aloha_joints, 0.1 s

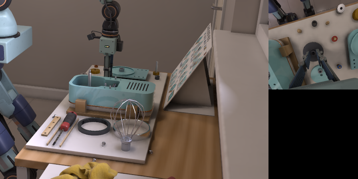R joints -17 37 -7 120 10 24 5, 433 85 783, -1 0 -100, 4 100 0, 25. Torso joints 327. Base. Camera 687 -1519 1366, -8 93 -35, 99 11 6
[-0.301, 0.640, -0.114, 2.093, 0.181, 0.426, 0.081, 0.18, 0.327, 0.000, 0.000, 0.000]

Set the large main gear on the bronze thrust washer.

[-0.282, 0.537, -0.135, 2.121, 0.157, 0.500, 0.065, 0.14, 0.327, 0.000, 0.000, 0.000]
